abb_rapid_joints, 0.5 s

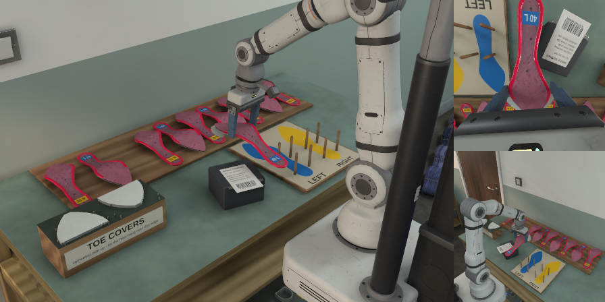R joints -3 5 122 4 48 -6, 465 34 158, 8 5 -100, -13 99 4, 84. Torso joints 429. Base. Camera -419 921 833, 63 -59 -51, -68 -73 1
MoveAbsJ [-3.2,4.9,122.5,3.8,48.2,-6.5], vmax, fine, tool0;
g_MoveTo 84.1;
Set_torso [429.4];
Set_base [0.0,0.0,0.0];

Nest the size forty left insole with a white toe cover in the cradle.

MoveAbsJ [13.0,10.9,116.8,3.6,52.7,-24.4], vmax, fine, tool0;
g_MoveTo 83.0;
Set_base [0.1,0.0,0.0];
